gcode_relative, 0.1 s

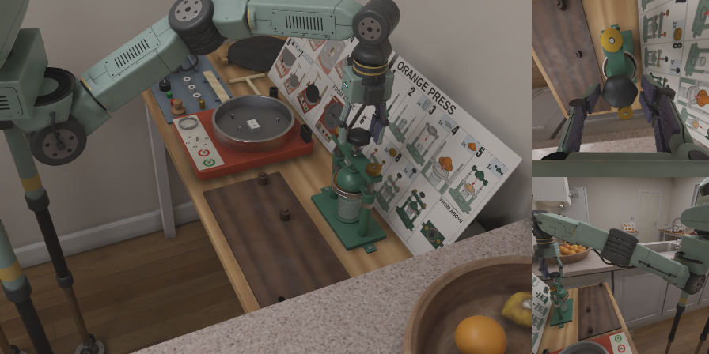R 841 -73 242, 0 0 -100, 99 10 0, 59. Base. Camera 529 -994 947, 10 75 -65, 99 -12 1

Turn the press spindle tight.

G91 G1 X0.1 Y0.3 Z0.4 A-0.4 B0.0 C8.9 S59.3
